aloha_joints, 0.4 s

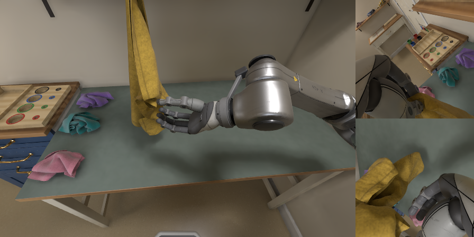R joints 59 53 -40 138 -111 55 11, 425 38 1087, 21 97 12, 25 7 -97, 35, tips 15 27 134, 25 77 135, 6 78 135, -11 76 131. L joints 153 37 -125 70 -54 115 -62, 514 90 1327, 0 0 -100, -8 -100 0, 0, tips 19 -51 131, 23 -66 136, 5 -59 135, -12 -55 131. Torso joints 648. Base. Head 0 46. Camera 135 -1 1347, 69 0 -72, 0 -100 0
[2.663, 0.649, -2.182, 1.217, -0.940, 2.011, -1.077, 0.00, 0.019, -0.051, 0.131, 0.023, -0.066, 0.136, 0.005, -0.059, 0.135, -0.012, -0.055, 0.131, 1.026, 0.928, -0.692, 2.411, -1.938, 0.959, 0.200, 0.33, 0.015, 0.027, 0.134, 0.025, 0.077, 0.135, 0.006, 0.078, 0.135, -0.011, 0.076, 0.131, 0.648, 0.000, 0.000, 0.000, 0.001, 0.801]

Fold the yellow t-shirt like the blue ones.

[2.664, 0.649, -2.182, 1.218, -0.939, 2.011, -1.077, 0.00, 0.022, -0.078, 0.115, 0.021, -0.039, 0.125, 0.005, -0.049, 0.130, -0.012, -0.054, 0.131, 1.072, 0.833, -0.726, 2.365, -1.998, 1.004, 0.238, 0.25, 0.015, 0.030, 0.134, 0.025, 0.072, 0.135, 0.006, 0.072, 0.135, -0.011, 0.072, 0.131, 0.648, 0.000, 0.000, 0.000, 0.002, 0.800]
